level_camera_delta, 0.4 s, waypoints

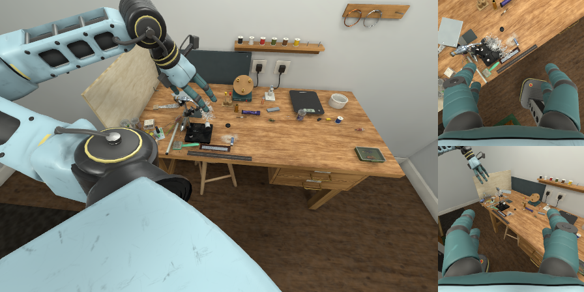R 440 243 161, -65 23 72, 74 1 67, 112, tips 19 -66 131, 19 66 131, -19 66 131, -19 -66 131. L -75 302 431, 28 91 31, 75 -1 -66, 110, tips 19 63 131, 19 -63 131, -19 -63 131, -19 63 131. Camera 659, 0 79 62, 100 0 0

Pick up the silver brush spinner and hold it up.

R500500500 L465519526497460497464t500481500i500519500m500519500r500481500
